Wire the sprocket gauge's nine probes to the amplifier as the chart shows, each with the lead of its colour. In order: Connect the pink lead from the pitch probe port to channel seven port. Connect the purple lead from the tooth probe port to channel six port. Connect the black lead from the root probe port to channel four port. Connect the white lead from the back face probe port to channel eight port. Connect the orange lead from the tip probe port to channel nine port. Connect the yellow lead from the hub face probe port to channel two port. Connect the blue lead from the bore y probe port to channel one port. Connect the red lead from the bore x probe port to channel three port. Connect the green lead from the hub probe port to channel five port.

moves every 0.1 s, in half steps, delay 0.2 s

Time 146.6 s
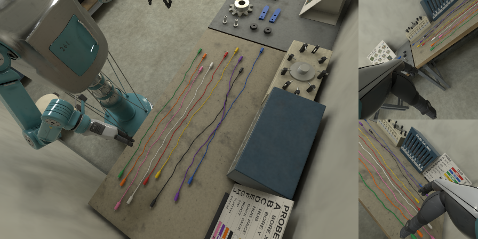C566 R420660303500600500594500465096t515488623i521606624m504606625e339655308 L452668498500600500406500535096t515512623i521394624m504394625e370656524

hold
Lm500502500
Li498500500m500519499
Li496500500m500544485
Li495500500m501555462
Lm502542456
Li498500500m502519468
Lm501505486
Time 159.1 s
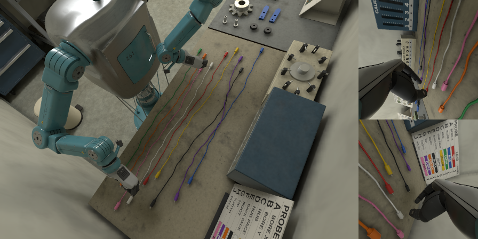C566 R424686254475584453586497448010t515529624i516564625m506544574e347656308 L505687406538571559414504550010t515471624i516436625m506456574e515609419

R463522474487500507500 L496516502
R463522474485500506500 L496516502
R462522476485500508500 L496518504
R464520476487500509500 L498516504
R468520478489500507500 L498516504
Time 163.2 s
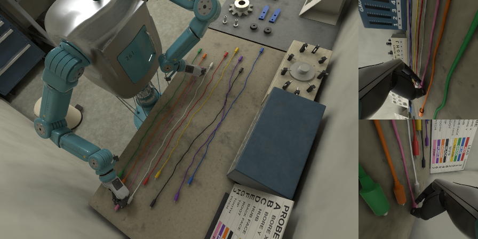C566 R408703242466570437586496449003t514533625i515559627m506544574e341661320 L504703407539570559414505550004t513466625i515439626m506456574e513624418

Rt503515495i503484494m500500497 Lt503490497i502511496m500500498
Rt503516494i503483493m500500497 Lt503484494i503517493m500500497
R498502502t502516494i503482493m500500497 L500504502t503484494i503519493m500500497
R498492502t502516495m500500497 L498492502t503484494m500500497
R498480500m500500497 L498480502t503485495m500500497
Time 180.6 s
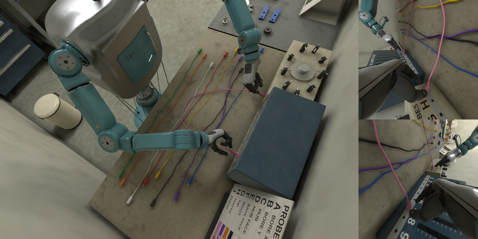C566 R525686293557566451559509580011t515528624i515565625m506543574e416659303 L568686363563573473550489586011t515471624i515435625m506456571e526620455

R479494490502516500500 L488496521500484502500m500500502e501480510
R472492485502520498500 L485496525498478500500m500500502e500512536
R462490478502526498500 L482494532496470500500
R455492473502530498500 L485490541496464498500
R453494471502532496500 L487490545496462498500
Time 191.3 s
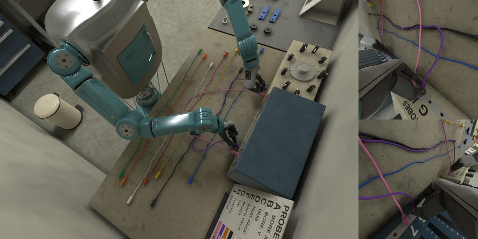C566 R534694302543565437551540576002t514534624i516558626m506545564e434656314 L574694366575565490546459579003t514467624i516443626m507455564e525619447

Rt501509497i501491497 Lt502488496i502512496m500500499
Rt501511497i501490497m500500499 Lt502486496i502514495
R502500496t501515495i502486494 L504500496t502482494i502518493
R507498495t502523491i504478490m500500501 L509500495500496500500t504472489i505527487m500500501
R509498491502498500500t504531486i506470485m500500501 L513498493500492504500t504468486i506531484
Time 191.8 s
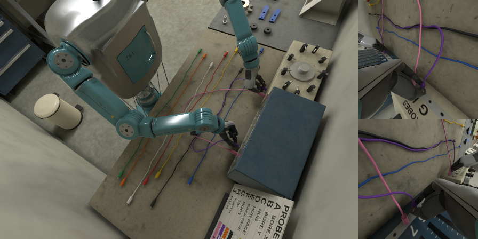C566 R534694302543565437551540576002t515534624i516558626m506545563e434656314 L574694366575565490546459579002t515466624i517443626m507455563e525619447

R510498487513498493500i506471485 L517496494489494509500t504468485m499500500
R510500485522500486500t504531486m500500499 L519496496478498514500t504468485i506531483m500500499
R508500485526500483500 L520498500472498515500
R506500485528500481500 L520498502470498517500
R506500485530500481500 L518498500468500517500
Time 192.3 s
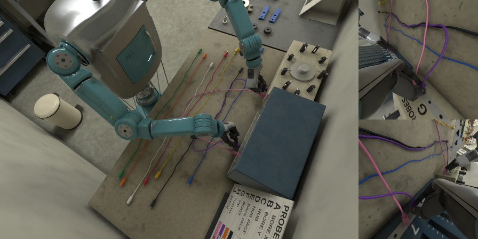C566 R535693301547569445552529581000t515535624i516557625m507545563e433656313 L575693366570570486546471584001t515465624i517444626m506455563e525622448

R506500485530500481500 L518498500468500515500
R506502487528502481500 L518500502468500515500
R506502487524502485500 L518500502474498513500
R507502491502502496500 L514502498496498502500
R509502495483500508500 L511500493515498488500e510466483
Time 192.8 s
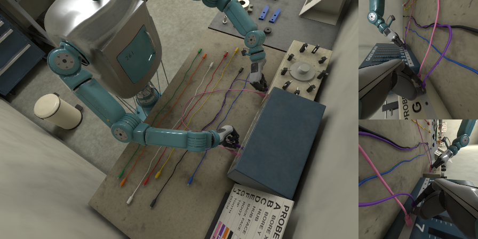C566 R536693300559573466554495584000t515535624i516557625m507545563e428660312 L576693366557574465548504588001t515465624i517444626m507455563e522636457

R509500493483500510500 L511498493515500488500
hold
R507500493496502500500
L510500497500498498500
hold
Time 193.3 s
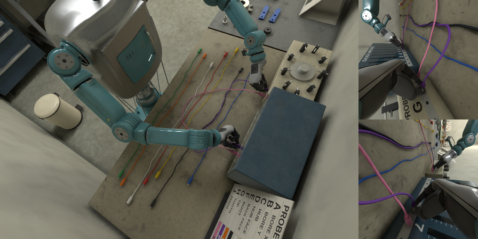C566 R536693300556572459554505584000t515535624i516557625m507545563e429659312 L576693366561574471548494587001t515465624i517444626m507455563e524632455

hold
R502500496496500502500t502524490i504477489 L506500499504500496500t503476490i503524488
R500500500491500505500t500508497i501492497 L500500498509500493500t501491498i501509497
Rt500499500i500501500 Lt500501500i499500500
Rt500499500i499501500 Lt500501500i499499500
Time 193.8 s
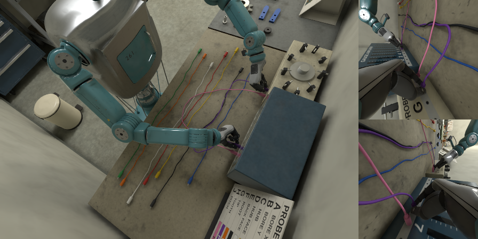C566 R536693300555572457554509584001t514535624i517557625m507545563e429659312 L576693366563573474548490587001t515466624i518443626m507455563e524629455

Rt500499500i499501500 Lt500501500i500498500
Rt500498500i499502500 Lt500502499i500498499
Rt500495500i499505500m500500502 Lt500505499i500494499m500500502
Ri500506500m500498504 Lt500505500i499493499
Rt501497500i500504500m500499507 Lt500502501i498492500m500501507
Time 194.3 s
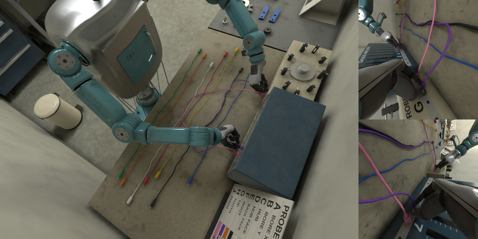C566 R536693300554572456554510583006t514531624i515561625m507545563e429658312 L577693365564573474548489587006t515469624i517441625m507455563e524629454

R498498502m500500504 L496498500i497493501m500500506
R489482507m500500503 L487484505t500499500i497493501m500500503
R477466509500502500500m500500502 L481470510500498500500m500501504
R467462504500510500500 L483468512500490498500i499500500m499501504
R462468498500518498500m500500502 L485480512500484500500i500503500
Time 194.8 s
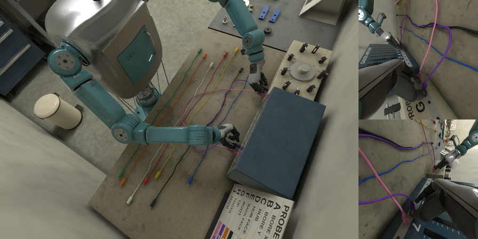C566 R534690301554572456554510583011t515529624i515565625m507543569e428659311 L575691366564573474547489587012t515471625i515432625m507456569e525627456

R459472491500522498500m500500502 L483486510498482500500m500500502
R450476482500526498500m500500502 L479492512498478502500i500503500m500499502
R440482475500530496500m500500502 L478490516498472502500
R433486470500532496500m499500502 L482490520496468500500
R430488464500536496500 L483490524494466497500i500501500
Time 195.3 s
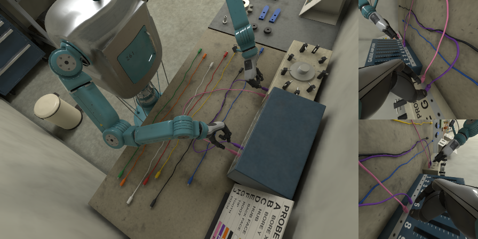C566 R520682298545571445572508569011t515528624i515565625m507543572e415664307 L569686371567573486530490595011t515471624i515434626m506456574e526618462

R426492460500538496500m500501501 L483492526496466496500
R424496457500538498500 L483494524496464498500
R426498456500538498500 L481496524496464498500
R429500454498538496500e453520511 L481498526496466498500
R429502454498538496500e454520513 L483500528496466498500
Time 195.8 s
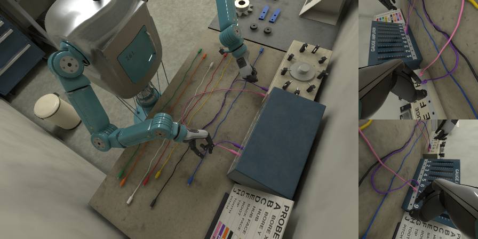C566 R501680288528570434589506544011t515528624i516565625m506544574e403668306 L565684377570571504501493600011t515471624i515435626m506456574e524626468

R427504454500538498500e456514511 L483502528496466498500e498510496
R429506450500538498500 L483504526496466498500
R429508448500538496500 L485504526498464498500
R431510450500538496500 L485508528498464500500
R431512448500538498500 L487510529496466498500
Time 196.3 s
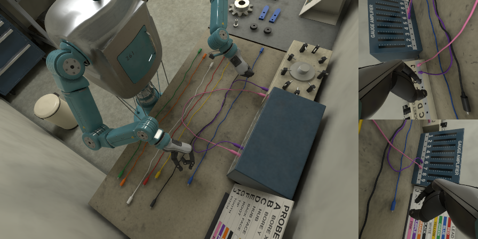C566 R479681273504569428600501507011t515528624i516565625m507544574e388673310 L560684387567570526466498594011t515471624i515435626m506456574e523631467

R434514446498538498500 L487512527496466498500
R436518445498538498500 L489514527498466498500
R436522443500538496500 L491516525498466498500
R438524443500538496500 L493520525498466500500
R444528443500536496500 L496522522496466500500e496516477
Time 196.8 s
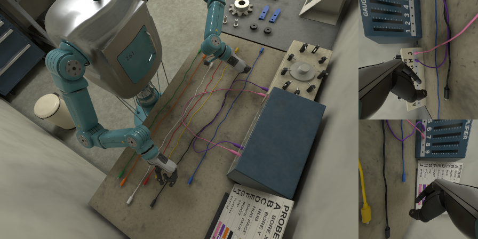C566 R460685259481570431596498472011t515528624i516565625m507544574e380675313 L556687395557570543438501579011t515471624i515435626m506456574e522637464

R452532442500536498500 L500524518496468498500
R461532451500530498500 L502522514498472498500
R476522467498520498500 L503518508500480500500
R486514480498512500500 L502510504500490500500
R495506491
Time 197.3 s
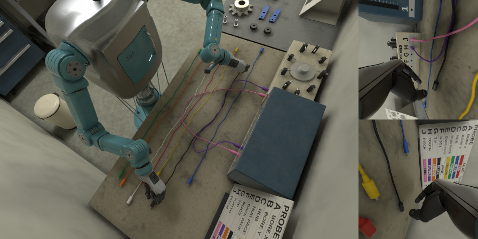C566 R447693246464571439584496446011t515528624i516565625m507544574e380676315 L556693400544571555419504559011t515471624i515435626m506456574e521641458

hold
L500500500500500500500
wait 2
R502516500500498500500 L500516500
R504532500502496498500 L498534500500502498500
R502542502 L498542500
